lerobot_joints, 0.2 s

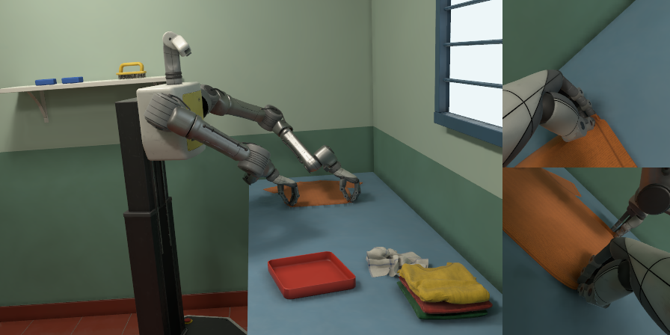R joints 62 -13 -103 75 17 -72 101, 426 320 816, 5 2 -100, 91 42 6, 0, tips 18 47 132, 24 60 135, 6 59 134, -11 57 131. L joints 48 58 -84 84 28 -36 79, 697 376 815, -1 0 -100, -100 -8 1, 0, tips 18 -46 132, 24 -61 135, 7 -61 134, -11 -58 131. Torso joints 818. Base. Camera 776 -1825 1482, -23 95 -22, 97 22 -7
{"right_j1.pos": 61.7, "right_j2.pos": -13.2, "right_j3.pos": -103.3, "right_j4.pos": 75.3, "right_j5.pos": 17.2, "right_j6.pos": -72.2, "right_j7.pos": 100.6, "right_grip.pos": 0, "right_thumb_x.pos": 18.2, "right_thumb_y.pos": 47.2, "right_thumb_z.pos": 131.7, "right_index_x.pos": 24.2, "right_index_y.pos": 60.1, "right_index_z.pos": 134.5, "right_middle_x.pos": 6.3, "right_middle_y.pos": 59.0, "right_middle_z.pos": 134.1, "right_ring_x.pos": -11.5, "right_ring_y.pos": 57.1, "right_ring_z.pos": 131.1, "left_j1.pos": 48.1, "left_j2.pos": 58.2, "left_j3.pos": -83.7, "left_j4.pos": 84.3, "left_j5.pos": 27.6, "left_j6.pos": -36.2, "left_j7.pos": 79.4, "left_grip.pos": 0, "left_thumb_x.pos": 17.9, "left_thumb_y.pos": -45.5, "left_thumb_z.pos": 131.9, "left_index_x.pos": 24.3, "left_index_y.pos": -60.7, "left_index_z.pos": 134.9, "left_middle_x.pos": 6.8, "left_middle_y.pos": -61.2, "left_middle_z.pos": 134.2, "left_ring_x.pos": -11.3, "left_ring_y.pos": -57.8, "left_ring_z.pos": 131.0, "t1.pos": 818.2, "forward.pos": 0.0, "left.pos": 0.0, "turn_left.pos": 0.0}

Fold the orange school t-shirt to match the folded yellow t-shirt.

{"right_j1.pos": 62.3, "right_j2.pos": -12.3, "right_j3.pos": -102.1, "right_j4.pos": 76.9, "right_j5.pos": 18.5, "right_j6.pos": -72.8, "right_j7.pos": 99.6, "right_grip.pos": 0, "right_thumb_x.pos": 18.2, "right_thumb_y.pos": 54.6, "right_thumb_z.pos": 129.1, "right_index_x.pos": 23.2, "right_index_y.pos": 52.8, "right_index_z.pos": 131.4, "right_middle_x.pos": 6.3, "right_middle_y.pos": 56.1, "right_middle_z.pos": 132.9, "right_ring_x.pos": -11.5, "right_ring_y.pos": 56.9, "right_ring_z.pos": 131.1, "left_j1.pos": 48.5, "left_j2.pos": 58.5, "left_j3.pos": -83.5, "left_j4.pos": 85.4, "left_j5.pos": 27.9, "left_j6.pos": -37.1, "left_j7.pos": 79.4, "left_grip.pos": 0, "left_thumb_x.pos": 18.0, "left_thumb_y.pos": -54.5, "left_thumb_z.pos": 128.6, "left_index_x.pos": 23.3, "left_index_y.pos": -53.3, "left_index_z.pos": 132.4, "left_middle_x.pos": 5.8, "left_middle_y.pos": -57.2, "left_middle_z.pos": 133.1, "left_ring_x.pos": -11.3, "left_ring_y.pos": -57.9, "left_ring_z.pos": 131.0, "t1.pos": 817.9, "forward.pos": 0.0, "left.pos": 0.1, "turn_left.pos": 0.0}
